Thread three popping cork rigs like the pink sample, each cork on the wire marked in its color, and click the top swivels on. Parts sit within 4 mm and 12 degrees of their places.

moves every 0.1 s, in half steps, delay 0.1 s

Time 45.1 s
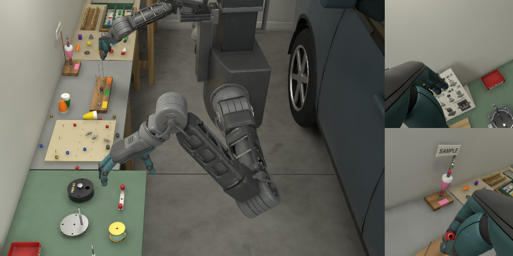C540 R408790716479597487447500585000t515542624i516554625m507544571r490540563e513723737 L470709452501600501599499516096t515512623i521394624m504394625r487393622e553727453

Rm500500499
hold
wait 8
R500498502
hold
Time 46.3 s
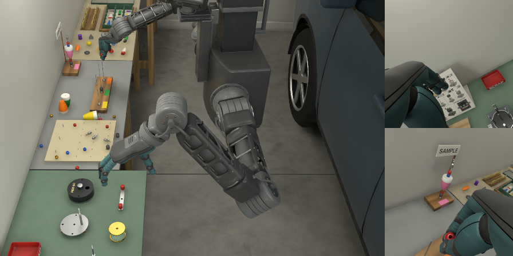C540 R408790716479597487447500585000t515541625i516555626m507544570r490541562e513723737 L470709452501600501599499516096t515512623i521394624m504394625r487393622e553728453

hold
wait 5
R495502495
R490502488
R483506483
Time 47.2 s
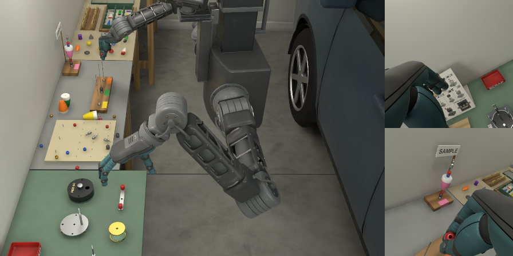C540 R408790716479597487447500585000t515541625i516555626m507544570r490541562e513723737 L470709452501600501599499516096t515512623i521394624m504394625r487393622e553728453

R480510481500500502500
R486512488
R495512495
R500512500
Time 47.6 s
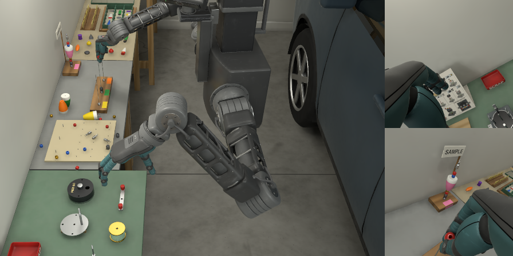C540 R404792713479597487447500585000t515541625i516555626m507544570r490541562e509726737 L470709452501600501599499516096t515512623i521394624m504394625r487393622e553728453

R500512500
R500514498
R500516498
R502516498
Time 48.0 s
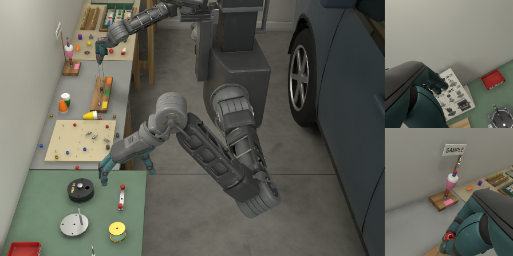C540 R404793713478597487447499585000t515541625i516554626m507544570r490541562e508727737 L470709452501600501599499516096t515512623i521394624m504394625r487393622e553727453

hold
hold
R503510493
R504504489
R506494479
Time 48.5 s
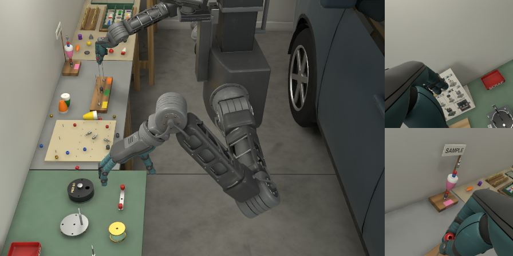C540 R404793713478597487447499585000t515540625i516553625m507544570r490541562e508727737 L470709452500600501599499516096t515512623i521394624m504394625r487393622e553728453

R510488468
R523496449
R533510439
R539526434
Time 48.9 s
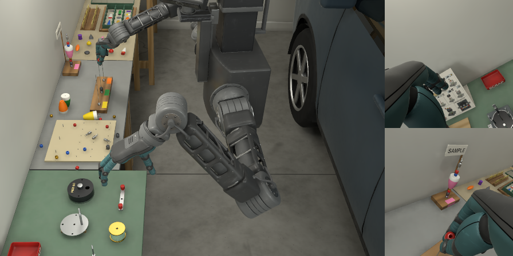C540 R406792707479597487447500585000t515542625i516556626m507544570r490541562e508727737 L470709451501600501599499516096t515512623i521394624m504394625r487393622e553728453

R537536434
R526542434
R514544432
R497544431
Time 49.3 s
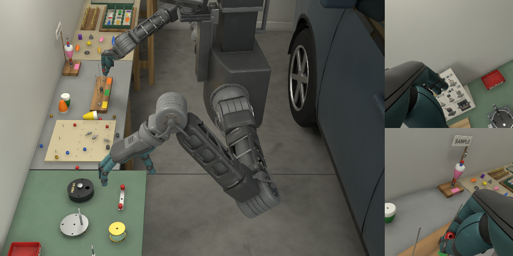C540 R413799694478597487447500585000t515542625i516556626m507544570r490541562e505730736 L470709452501600501599499516096t515512623i521394624m504394625r487393622e553727453

R487544431
R477544433
R471542434
R466540437e439548458
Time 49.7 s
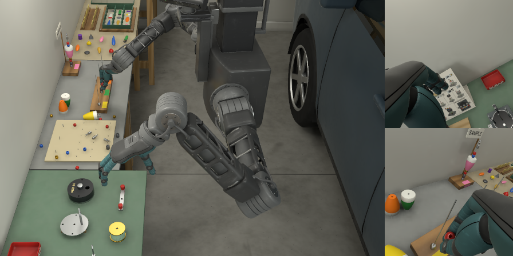C540 R411808679478597487447500585000t515542625i516556626m507544570r490541562e494740731 L470709452501600501599499516096t515512623i521394624m504394625r487393622e553727453

R462540438
R460538438500500500500
R460538438
R460538438
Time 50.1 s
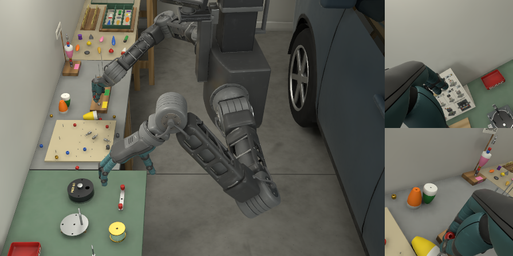C540 R404816666479597487447500585000t515542625i516556626m507544570r490541562e482751721 L470709452501600501599499516096t515512623i521394624m504394625r487393622e553727453

R458536439
R458536439
R456534439
R454534439e457524435
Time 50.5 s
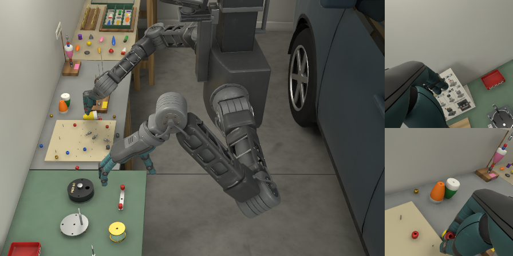C540 R395824653479597487447500585000t515542625i516556626m507544570r490541562e473759709 L470709452501600501599499516096t515512623i521394624m504394625r487393622e553727453

R453532442
R453534442i501496498m500500499
R457536445
R465536456
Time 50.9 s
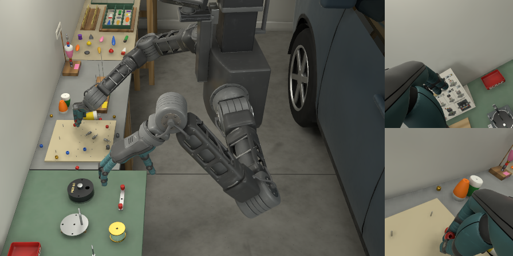C540 R386831641479597487447500585000t515542625i516555626m507544570r490541562e465765695 L470709452501600501599499516096t515512623i521394624m504394625r487393622e553727453

R474532470
R487526486t501505498
R495518495
R500510498
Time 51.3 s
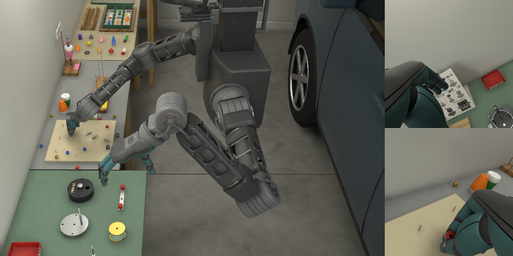C540 R380838634479597487447500585000t515543624i516555625m507544569r490541562e462768685 L470709452501600501599499516096t515512623i521394624m504394625r487393622e553727453

hold
hold
hold
Rt500503499i500497499
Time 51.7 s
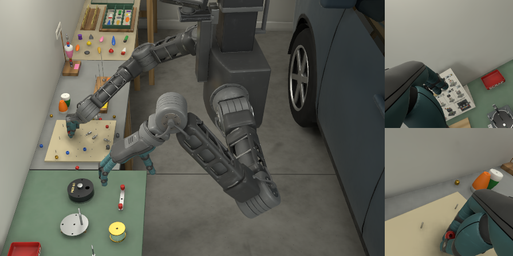C540 R380839633479597487447500585000t516543624i516555625m507544569r490541562e462769684 L470709452501600501599499516096t515512623i521394624m504394625r487393622e553728453

Rt500501500i500499500
Rt500499500i500501500
Rt500497500i500503500
R500500500502500500500t500495500i499505500
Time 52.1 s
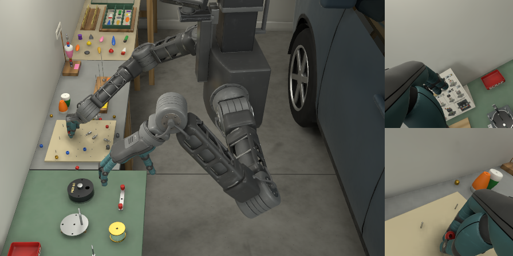C540 R380839633479597487447500585000t515542624i516556625m507544569r490541562e462769684 L470709452501600501599499516096t515512623i521394624m504394625r487393622e553728453

Rt500487500i499511500m500500502r500499502
Ri499507500r500499503
Rm500500502r500499503
Rm499500502r500500502
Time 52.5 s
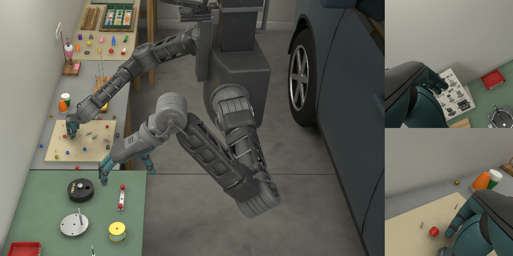C540 R380839633479597488447499585009t515530624i515565625m507544571r490540564e462769684 L470709452501600501599499516096t515512623i521394624m504394625r487393622e553728453

Rm499500502r500500502
Rm500500502
Rm500500502
hold
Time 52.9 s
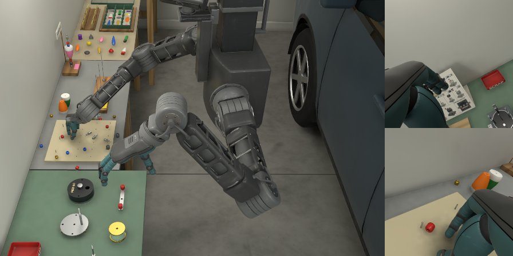C540 R380839633479597488447499585011t515529624i515565625m506543574r490540566e462769684 L470709452501600501599499516096t515512623i521394624m504394625r487393622e553728453

hold
R500496500
R500488502
R501476506
R503468516
R514466542e511478551
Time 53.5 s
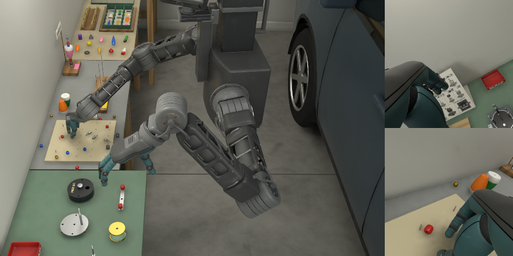C540 R380837634479597488447499585011t515529624i515565625m506543574r490540566e462768685 L470709452501600501599499516096t515512623i521394624m504394625r487393622e553728453

R523470571e524472573
R531474588498500498500
R530480584
R521492567
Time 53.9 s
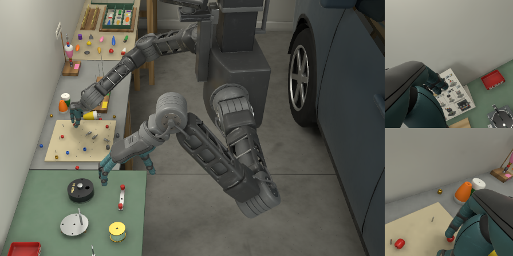C540 R384830646479597487447500585011t515529624i515565625m506543574r490540566e466763698 L470709452500600501599499516096t515512623i521394624m504394625r487393622e553727453

R511506547
R502514522
R497516507
hold
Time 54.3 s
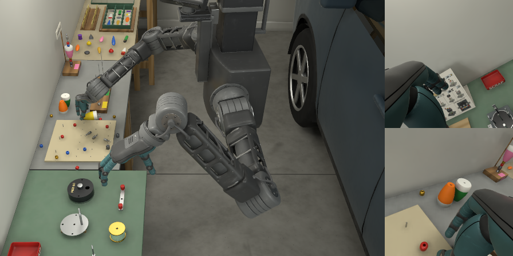C540 R387830657480597487447500585011t515529624i515565625m506543574r490540566e471761706 L470709452500600501599499516096t515512623i521394624m504394625r487393622e553728453

R498504498
hold
hold
R493506495
R486512488
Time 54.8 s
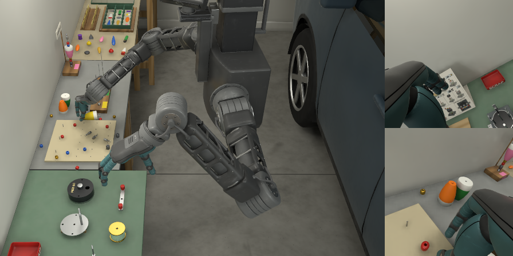C540 R387832657480597487447500585011t515529624i515565625m506543574r490540566e471762706 L470709452501600501599499516096t515512623i521394624m504394625r487393622e553728453

R476518482
R474524480502500500500
R481526485
R490522492e491504483
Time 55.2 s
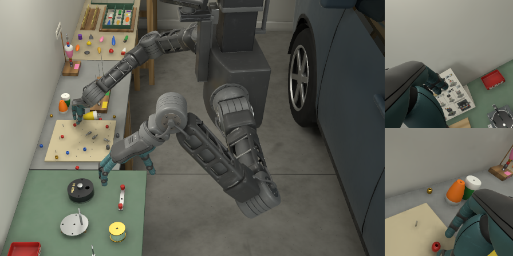C540 R382835654480597487447500585011t515529624i515565625m506543574r490540566e468764701 L470709452501600501599499516096t515512623i521394624m504394625r487393622e553728453

R496516499
R498510500
hold
hold
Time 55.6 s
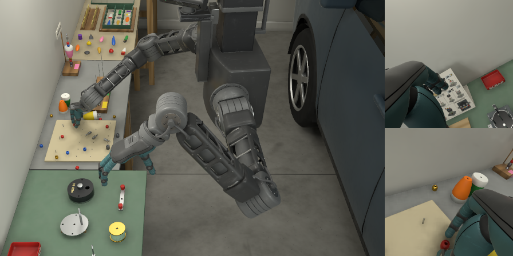C540 R381839653480597488447500585011t515529624i515565625m506543574r490540566e467765698 L470709452501600501599499516096t515512623i521394624m504394625r487393622e553727453

hold
hold
Rt499504500i500495500
hold
Rt500504500i501495500
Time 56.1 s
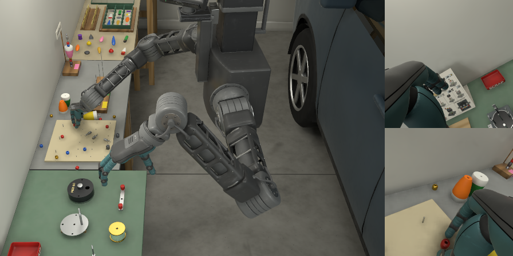C540 R381839653480597488447500585010t515529624i515565626m506543574r490540566e467765698 L470709452501600501599499516096t515512623i521394624m504394625r487393622e553728453

Rt501504500i501495500
Rt500504500i500495500
Rt500501500
Rt500502499i500496498m500500499r500500499
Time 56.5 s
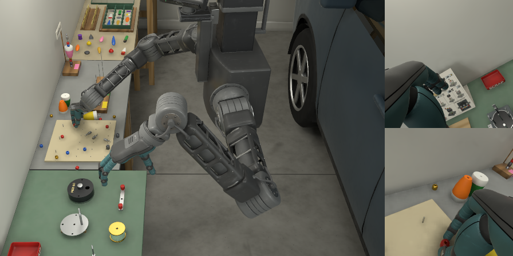C540 R381839653480597488447500585003t515534624i516559626m506544574r490540566e467765698 L470709452501600501599499516096t515512623i521394624m504394625r487393622e553728453

R500502498m500500497r500500497
Rt501506499i501495499
Rm500500497r500500497
hold
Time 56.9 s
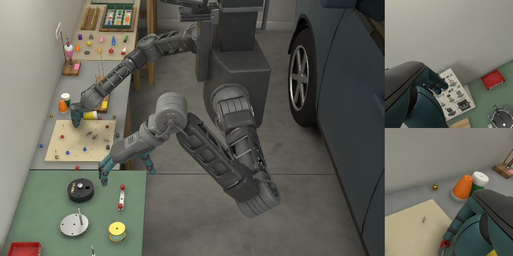C540 R381839653480597487447500585003t514533624i516558625m506544572r490540564e467765698 L470709452501600501599499516096t515512623i521394624m504394625r487393622e553728453

hold
hold
R503494504
R505486507
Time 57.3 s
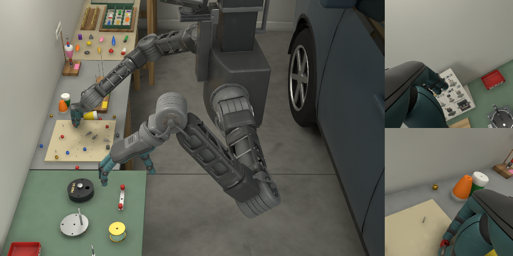C540 R381839653480597487447500585002t515534625i516558626m506544570r490540562e467765698 L470709452501600501599499516096t515512623i521394624m504394625r487393622e553728453

R513472514
R524460522
R548450538
R570444550
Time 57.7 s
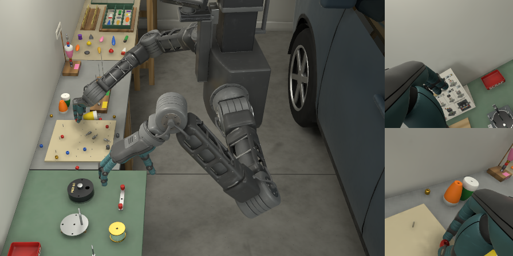C540 R385832656480597487447500585002t515534625i516558626m506544570r490540562e469763703 L470709451500600501599499516096t515512623i521394624m504394625r487393622e553728453

R584444556e555452579
R584448558e561446576
R579454565e566442571
R575456574
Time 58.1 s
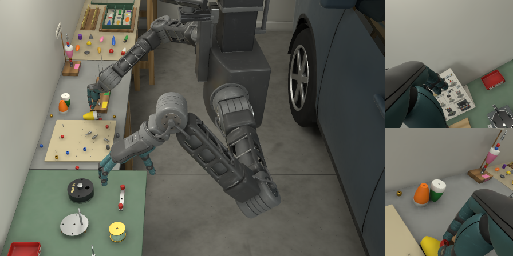C540 R402821668479597488447500585002t515534625i516558626m506544570r490540562e480754719 L470709452500600501599499516096t515512623i521394624m504394625r487393622e553728453

R565458586
R552460594
R537460599
R521458602
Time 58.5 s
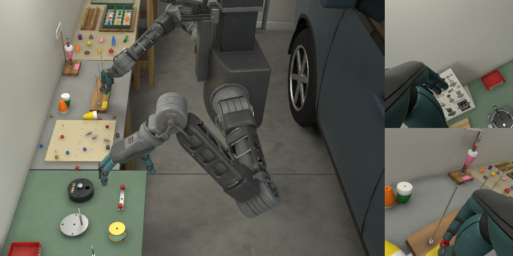C540 R414813686480597488447500585002t515534625i516558626m506544570r490540562e496740732 L470709452500600501599499516096t515512623i521394624m504394625r487393622e553728453

R509452602
R498444598
R486432590
R474430580
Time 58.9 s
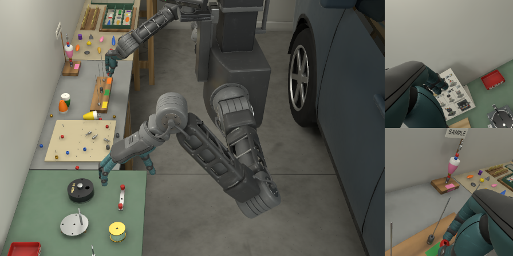C540 R415802707480597487447500585002t515534625i516558626m506544570r490540562e510726737 L470709452500600501599499516096t515512623i521394624m504394625r487393622e553728453

R467438561
R464454537
R470474514
R478490500
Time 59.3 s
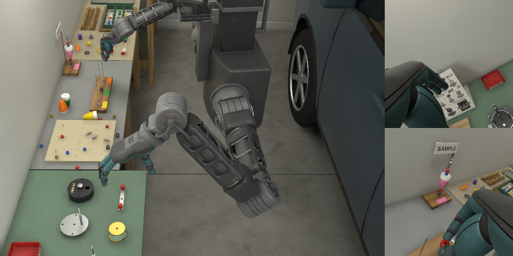C540 R409790718480597487447500585002t515534625i516558626m506544570r490540562e514721738 L470709452500600501599499516096t515512623i521394624m504394625r487393622e553728453

R489498496
hold
hold
hold
hold
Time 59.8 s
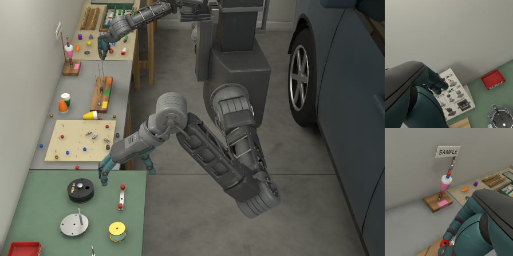C540 R407789718480597488447500585002t515534625i516558626m506544570r490540562e512723737 L470709452501600501599499516096t515512623i521394624m504394625r487393622e553727453

Re500508502
hold
hold
hold
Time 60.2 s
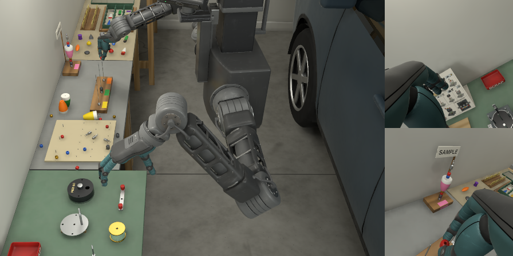C540 R407790717480597488447500585002t515534625i516558626m506544570r490540562e512724737 L470709452501600501599499516096t515512623i521394624m504394625r487393622e553728453

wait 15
R500500502
hold
hold
hold
hold
hold
hold
R493500495
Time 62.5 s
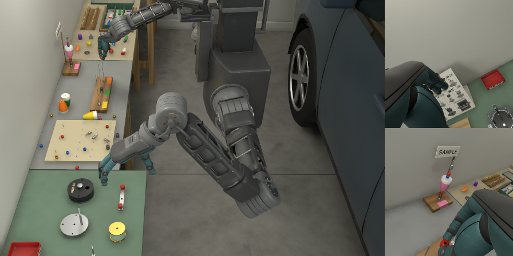C540 R407790718480597488447500585002t515534625i516558626m506544570r490540562e512724737 L470709452501600501599499516096t515512623i521394624m504394625r487393622e553728453

R488500492
R481504485
R481510485
R486512488
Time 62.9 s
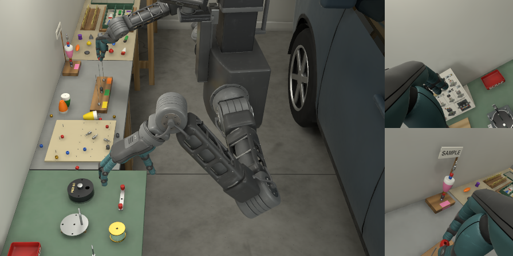C540 R404790716480597487447500585002t515534625i516558626m506544570r490540562e510725737 L470709452501600501599499516096t515512623i521394624m504394625r487393622e553728453

R493510497
R500510500
R500512500
R500516498
